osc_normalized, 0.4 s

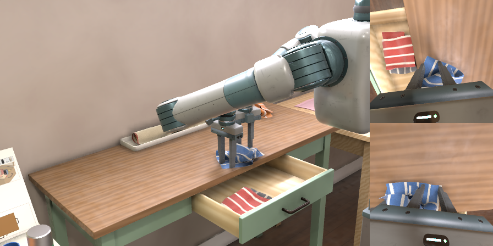R 591 -90 874, 0 0 -100, -26 -97 0, 44. L 531 74 874, 0 0 -100, 100 2 0, 44. Base. Camera -589 1182 1622, 73 -59 -34, -64 -77 -4

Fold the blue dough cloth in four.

[0.001, -0.004, 0.004, 0.001, 0.001, 0.001, 0.39, -0.004, 0.003, -0.009, 0.000, 0.000, 0.000, 0.42, 0.000, 0.000, 0.000]
